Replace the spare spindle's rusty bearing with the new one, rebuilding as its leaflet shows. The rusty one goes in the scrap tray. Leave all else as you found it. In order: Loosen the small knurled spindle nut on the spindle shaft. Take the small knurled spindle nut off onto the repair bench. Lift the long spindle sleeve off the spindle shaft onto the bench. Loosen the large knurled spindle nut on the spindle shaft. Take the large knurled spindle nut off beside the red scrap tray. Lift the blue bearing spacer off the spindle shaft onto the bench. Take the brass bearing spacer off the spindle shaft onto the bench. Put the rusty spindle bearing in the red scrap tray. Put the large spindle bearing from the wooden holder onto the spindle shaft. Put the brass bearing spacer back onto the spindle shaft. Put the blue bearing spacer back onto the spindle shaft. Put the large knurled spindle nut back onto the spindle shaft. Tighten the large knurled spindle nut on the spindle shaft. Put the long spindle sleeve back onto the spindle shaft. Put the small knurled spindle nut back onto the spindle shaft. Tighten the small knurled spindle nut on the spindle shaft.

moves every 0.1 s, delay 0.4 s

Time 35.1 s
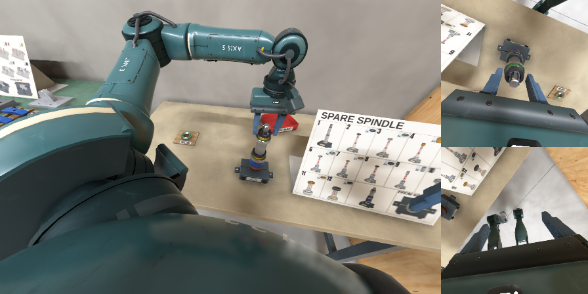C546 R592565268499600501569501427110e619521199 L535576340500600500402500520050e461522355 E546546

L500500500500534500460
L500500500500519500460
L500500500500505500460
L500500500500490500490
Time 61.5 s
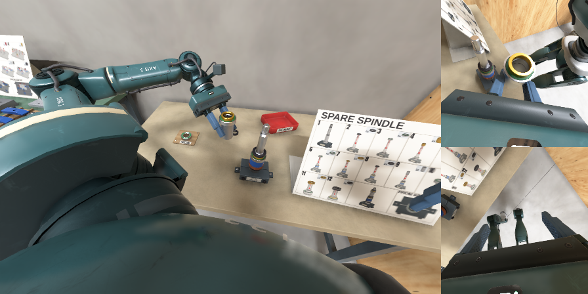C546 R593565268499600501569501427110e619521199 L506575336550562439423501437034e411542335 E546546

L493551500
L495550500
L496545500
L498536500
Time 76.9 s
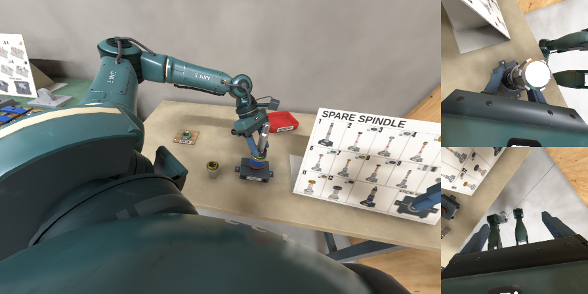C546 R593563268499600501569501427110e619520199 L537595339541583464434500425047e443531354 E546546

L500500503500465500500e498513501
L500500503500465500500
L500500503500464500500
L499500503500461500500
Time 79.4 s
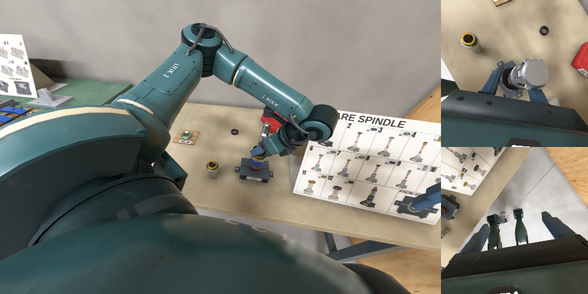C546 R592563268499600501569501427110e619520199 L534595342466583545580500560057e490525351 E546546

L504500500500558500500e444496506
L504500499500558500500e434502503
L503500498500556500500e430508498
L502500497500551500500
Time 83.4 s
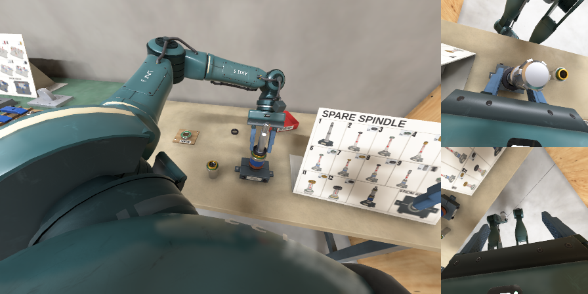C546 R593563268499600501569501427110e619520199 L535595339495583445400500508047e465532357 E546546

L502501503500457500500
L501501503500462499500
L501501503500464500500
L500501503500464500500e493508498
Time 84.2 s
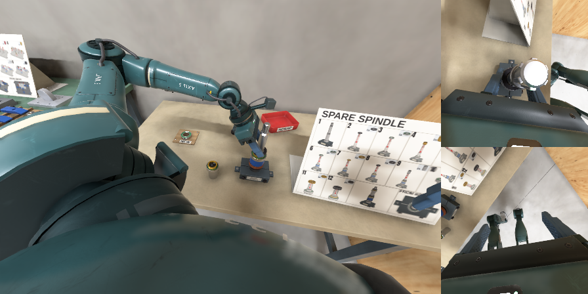C546 R593563268499600501569501427110e619520199 L537595340554583488478501403047e434531350 E546546

L499501503500458500500
L498501503499453500500
L498501503499447500500
L497501503499444500500e569499506
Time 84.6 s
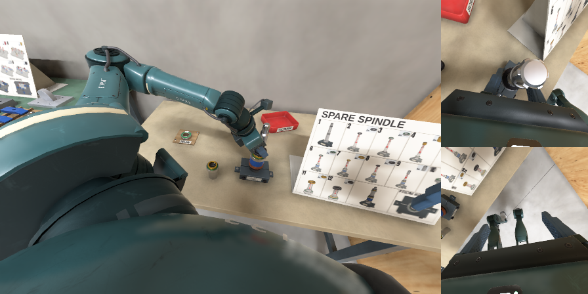C546 R592564268499600501569501427110e619520199 L537595341554582518530501405047e437535352 E546546

L497501502499442500500
L496501501500441500500e561491493
L496501500500440500500e555477487
L497501499500448500500e541473486
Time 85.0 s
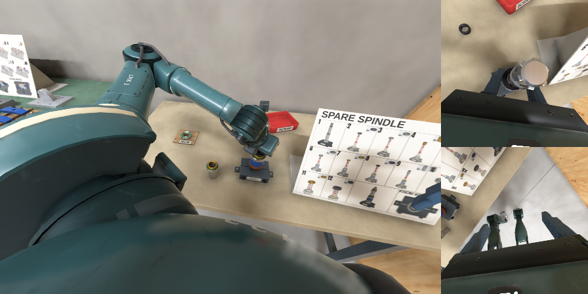C546 R592564268500600501569501427110e619520199 L536595342531582548583500445047e458534357 E546546

L498501499500460500500e525482490
L499501499500476500500
L500501499500489500500
hold
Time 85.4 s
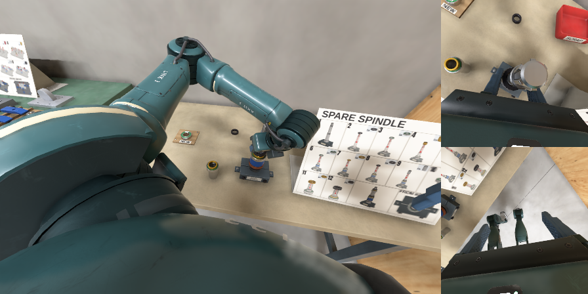C546 R592563268500600501569501427110e619520199 L535594342485583554597500526047e483530354 E546546

hold
L501501500500501499511
L501501500500503499500
L501500501500512500500e496494500
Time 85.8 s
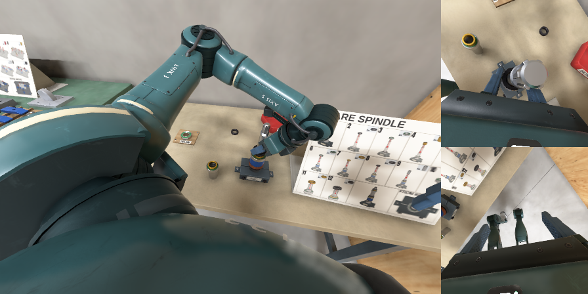C546 R593563268500600501569501427110e619520199 L534595342466582545579500561047e490526351 E546546

L501500501500524500500
L502500501500539500500
L503500501500552500500
L503500501500558500500e454493507
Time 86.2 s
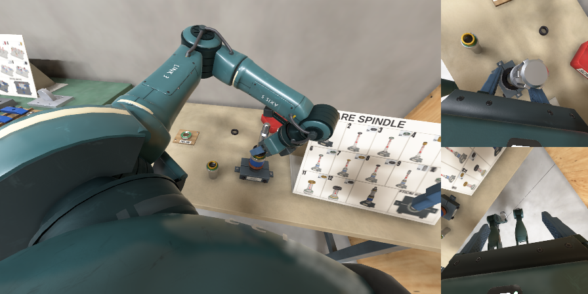C546 R592564268499600501569501427110e619520199 L535595342467583545580499560058e490526351 E546546

L503499500500559500500
L503500498500558501500e435502503
L503500498501557501500
L503500498500551500500e436508493
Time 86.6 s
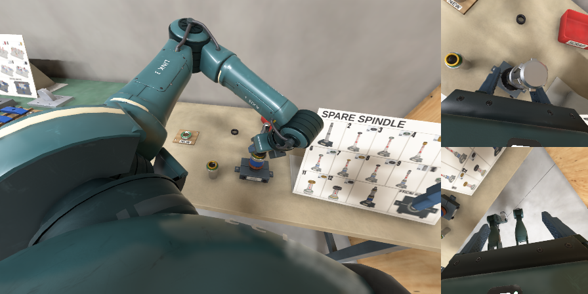C546 R592563268499600501569501427110e619520199 L535595343494583556599499512058e482523353 E546546

L502500498500546500500e447505490
L502500497500541500500
L501500497500538500500
L501500498500535500500
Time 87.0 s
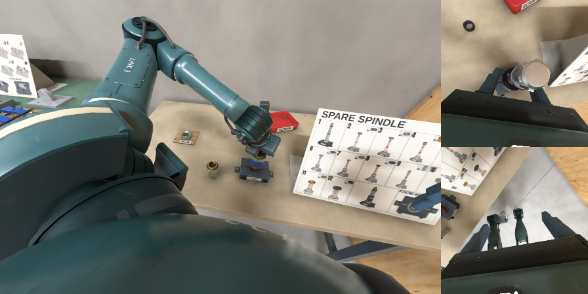C546 R593564268499600501569501427110e619520199 L537595342536583543575501434058e456524355 E546546

L501499498500533500500e486511497
L500500498500534500500e491517499
L499501498500535500500
L499500498500536500500
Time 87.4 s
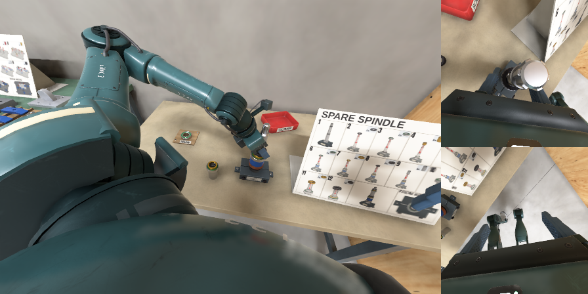C546 R593564268499600501569501427110e619520199 L537595341554583514523501403058e438526351 E546546

L500499497500537500500
L499500496500541500500
L498501497500546500500
L498500497500552500500
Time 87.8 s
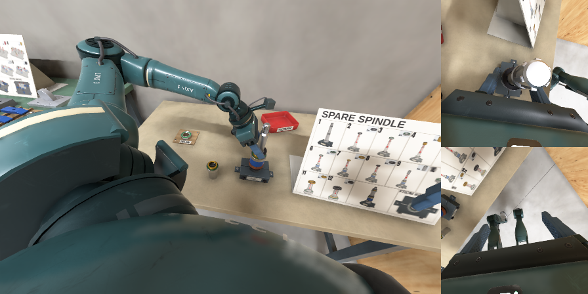C546 R593564268499600501569501427110e619520199 L537595340554583487475500403058e434531350 E546546

L497500497500556499500
L497500498500559499500
L496500499500560500500e560497503
L496500500500560500500e560497499
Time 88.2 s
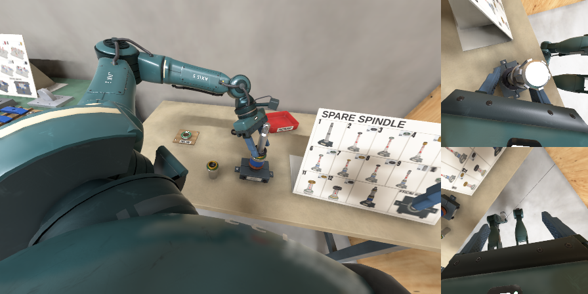C546 R593563268500600501569501427110e619520199 L536595339537584459425500433058e443532354 E546546

L496500502501560500500e554498495
L496501502501560500500e548497492
L497500503501559500500e542494490
L498500503501551501500
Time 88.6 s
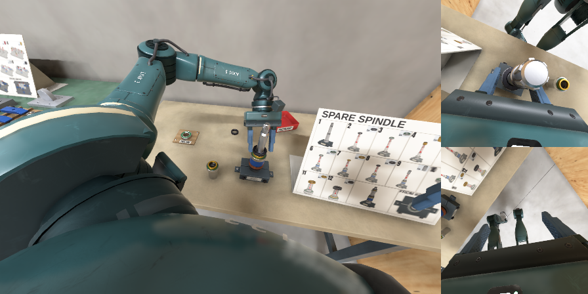C546 R592563268500600501569501427110e619520199 L535595338494583445401500511058e466532357 E546546

L499500503501539501460
L499500502500524500460
L500499501500510500460
L500500500500495500460
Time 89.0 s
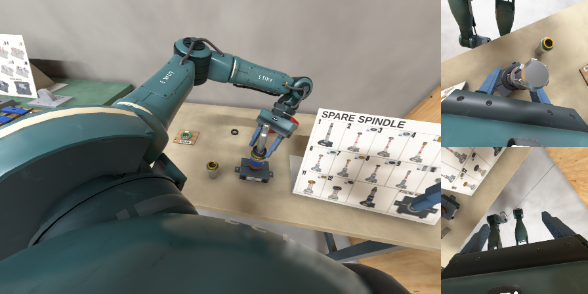C546 R592564268499600501569501427110e619520199 L534595339454583469444500583058e486531354 E546546

L500500499500482500490
L500500498500466500490
L501500497500452499490e474503508
L502500497500444499500
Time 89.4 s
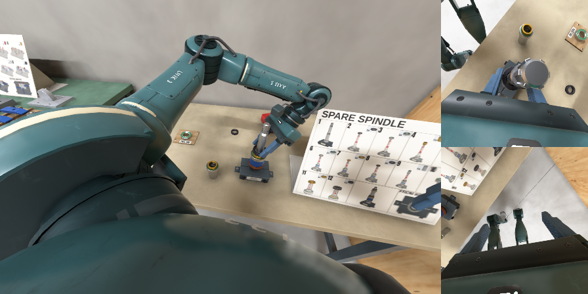C546 R592563268499600501569501427110e619520199 L534595340445583489479499598047e491530352 E546546

L503500498500441500500
L503500498499440500500e448500506
L504500499500440500500
L504500500500441500500
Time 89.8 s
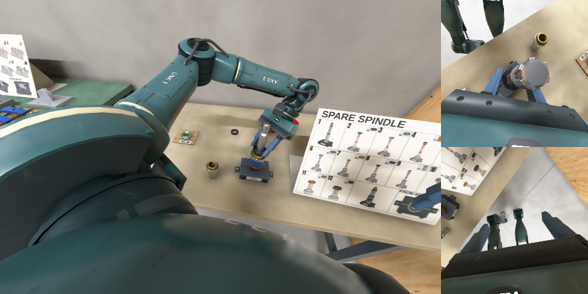C546 R592563268499600501569501427110e619520199 L534595339456583466439500579047e485531354 E546546

L504500501500441500500
L503500502500443500500e446499490
L503500502500447499500
L502500503500452499500
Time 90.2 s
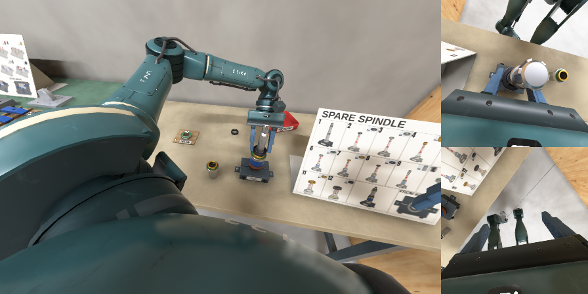C546 R593563268499600501569501427110e619520199 L535595339497584445400500505047e465532357 E546546

L502500503500457499500
L501500503500462499500
L501500503500464499500
L501500503500464500500e494508498
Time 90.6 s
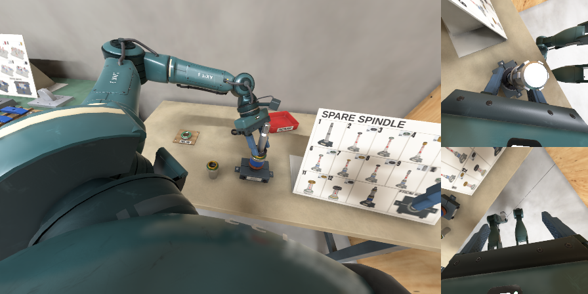C546 R593563268499600501569501427110e619520199 L537595339538584461428500430047e442532353 E546546

L500500503500464500500e501513501
L500500503500464500500
L500500503500462500500
L499500503500459500500
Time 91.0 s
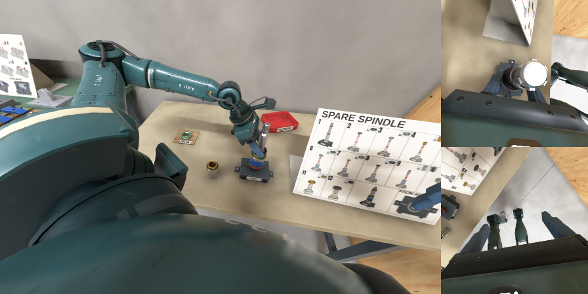C546 R593563268499600501569501427110e619520199 L537595340555583489479501402047e434532350 E546546

L499500503500457499500
L498500503500453499500
L498500503500448500500
L497500503500443500500
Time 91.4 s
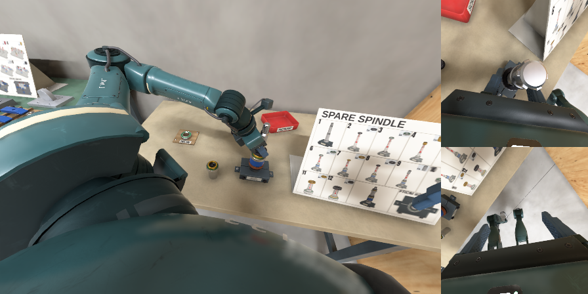C546 R593563268500600501569501427110e619520199 L537595341553583518532501405047e437535352 E546546

L497500502500441499500e565501500
L496501501500440499500e560488493
L496501500500441499500e552472487
L497500499500449499500e537471487
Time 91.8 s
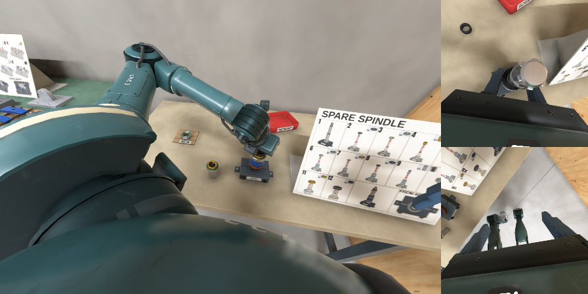C546 R592563268500600501569501427110e619520199 L536594342530583548584501446047e458534357 E546546

L498500499500461499500e525477488
L499500499500477499500
hold
hold
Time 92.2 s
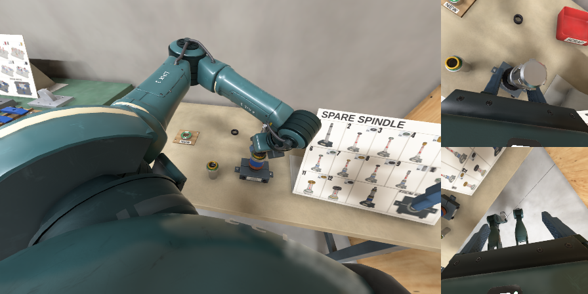C546 R592564268500600501569501427110e619520199 L535595342484583554596500528047e484530354 E546546

L500500500500500499511
L501500500500502499500
L501500501500512500500
L501500501500524500500e491492501
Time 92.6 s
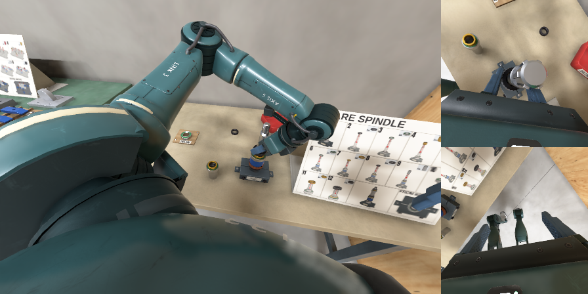C546 R592563268499600501569501427110e619520199 L534594342466583545579500561047e490524351 E546546

L502500502500540500500
L503500501500552500500
L503500500500558500500e453494508
L504500499500559500500
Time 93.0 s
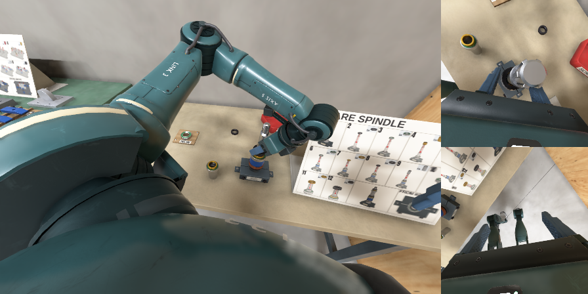C546 R592563268499600501569501427110e619520199 L535594342469583547583500556058e490524351 E546546

L504500499500558500500e433503504
L503501498500557500500e427509499
L502500498500551500500
L502500498500545500500
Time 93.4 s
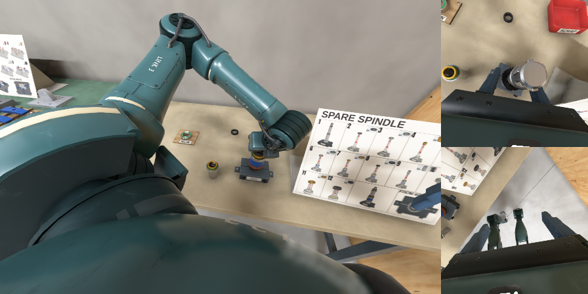C546 R593564268499600501569501427110e619520199 L536594343505582556600500491058e477521354 E546546

L502500498500542500500e459508490
L501500498500538500500
L501500498500534500500
L501500498501533500500e488509497
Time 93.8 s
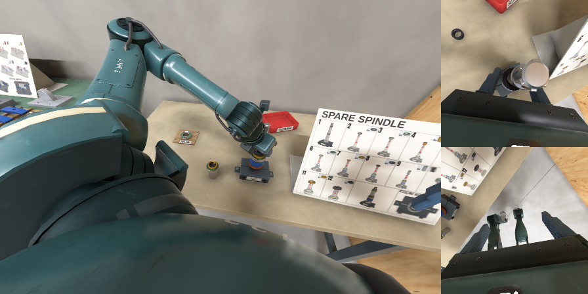C546 R593564268499600501569501427110e619520199 L537595342544583536562501422058e449524354 E546546

L500500498501533500500e492514499
L499500497500534500500
L499500497500535500500
L499499497500536500500
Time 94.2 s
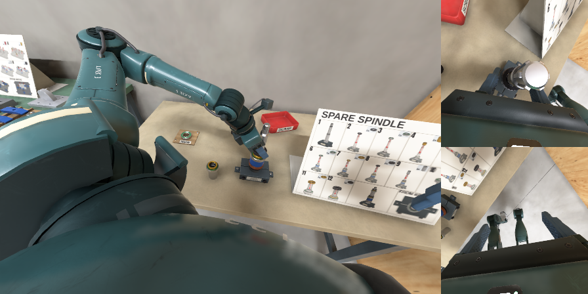C546 R593564268499600501569501427110e619520199 L537595341555583507512500401058e436527350 E546546

L498500497500541500500
L498500497500547500500
L498500497500552500500
L498500497500555500500
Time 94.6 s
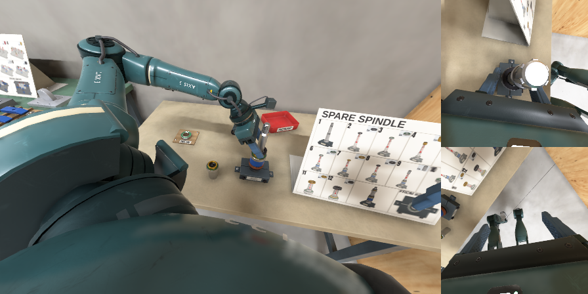C546 R593563268499600501569501427110e619520199 L537595340552583481464501407058e435530351 E546546

L497500498500558500500
L496500499500560500500e559500504
L496500500500560500500e559497499
L497500501500559500500e554497495
